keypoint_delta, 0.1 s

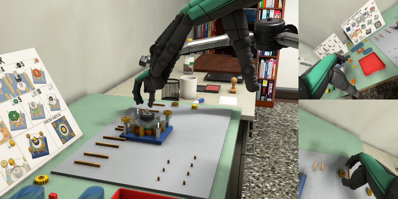R -13 354 1168, 0 100 0, -69 0 73, 38, tips 15 20 125, 24 74 125, 6 73 125, -10 40 66, -21 40 59. L 74 101 435, 0 100 0, 98 0 -22, 96, tips 15 12 123, 21 -106 124, 4 -106 125, -13 -107 122, -28 -104 102. Base. Camera 408, 0 28 96, 100 -1 0

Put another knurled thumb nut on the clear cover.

R500507503497500502504501496t500500500i500500500m500500500r500501499l500500500 L500500500
